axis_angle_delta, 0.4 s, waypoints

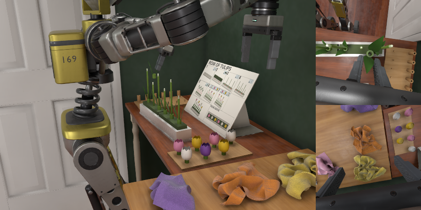R 418 -400 392, -8 0 -100, 0 100 0, 110. L 348 315 258, -38 4 -92, 10 99 1, 23. Base. Camera -81 -1122 546, 27 91 -31, 96 -29 -4

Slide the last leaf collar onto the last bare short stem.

right position: 0.0 0.0 0.0; rotation: 0.51 -0.86 -0.07 0.6
left position: -1.3 -0.9 -0.4; rotation: -0.01 0.05 -1.00 6.1; gripper: 0.0
base: 0.0 0.0 0.0
